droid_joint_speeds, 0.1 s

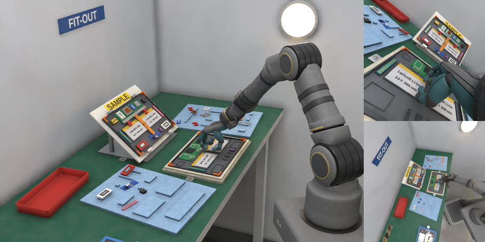R joints 75 33 0 102 59 32 -81, 278 -436 41, 10 12 -99, 78 -63 0, 7, tips 15 25 91, 15 53 92, 5 36 62. Torso joints 494. Base. Camera 559 901 764, -13 -90 -41, -99 15 -3

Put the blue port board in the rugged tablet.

[-0.68, 0.00, -0.02, 0.02, -0.12, -0.51, 0.76, 0.92, 0.000, 0.000, 0.000, 0.000, 0.000, 0.000, 0.000, 0.000, 0.000, 0.000, 0.000, 0.000, 0.00]
